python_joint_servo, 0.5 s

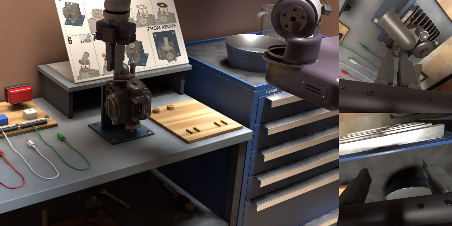R joints -8 0 34 123 0 23 8, 316 -154 222, 0 0 -100, 0 100 0, 94. L joints 35 31 28 76 0 44 86, 438 448 206, 1 0 -100, -86 -51 -1, 13. Torso joints 838. Base. Camera -789 1212 703, 72 -57 -40, -59 -80 6
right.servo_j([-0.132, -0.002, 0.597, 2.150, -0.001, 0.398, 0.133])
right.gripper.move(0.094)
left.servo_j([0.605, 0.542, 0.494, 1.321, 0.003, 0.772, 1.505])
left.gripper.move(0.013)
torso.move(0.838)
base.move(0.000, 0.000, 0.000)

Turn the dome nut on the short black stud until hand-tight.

right.servo_j([-0.131, -0.006, 0.597, 2.154, 0.000, 0.396, 0.132])
left.servo_j([0.607, 0.549, 0.490, 1.316, 0.002, 0.781, 1.192])
left.gripper.move(0.000)
